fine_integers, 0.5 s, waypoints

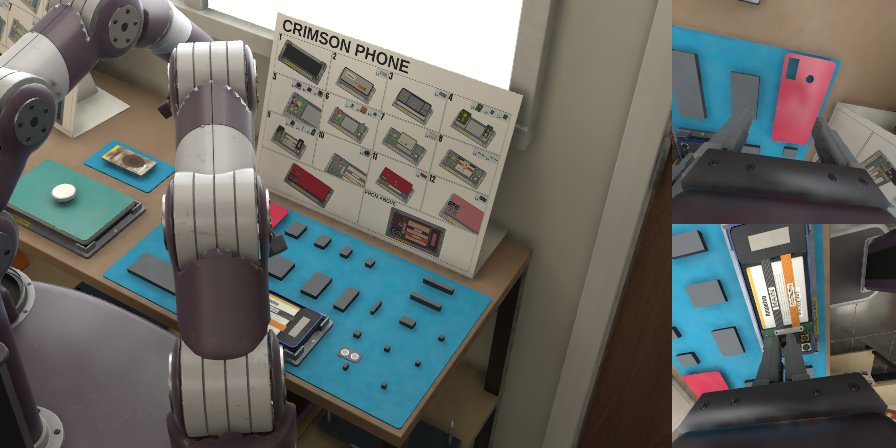R 378 50 45, 0 0 -100, -100 1 0, 10. L 524 176 68, 0 -1 -100, 100 -2 0, 84. Base. Camera -397 -586 1066, 63 38 -67, 52 -85 1
37776,5001,4539,22033,-22364,26,960,52415,17581,6776,22411,21934,-80,8360,0,0,0

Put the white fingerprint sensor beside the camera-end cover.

37723,5061,4494,22061,-22379,-64,803,52412,17540,6787,22415,21938,-70,8360,1,-1,0
